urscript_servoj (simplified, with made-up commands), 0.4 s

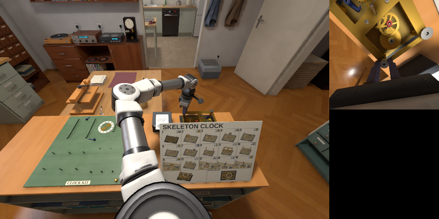R joints -25 97 105 82 82 76 61, 811 -149 77, 1 0 -100, -89 45 -1, 24. Torso joints 669. Base. Camera 251 -2 662, 70 -2 -71, -3 -100 0
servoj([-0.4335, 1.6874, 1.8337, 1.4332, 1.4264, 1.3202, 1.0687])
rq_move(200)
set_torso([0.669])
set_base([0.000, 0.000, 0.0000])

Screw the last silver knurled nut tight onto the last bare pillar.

servoj([-0.4356, 1.6641, 1.8042, 1.4277, 1.4592, 1.3538, 1.9808])
rq_move(223)
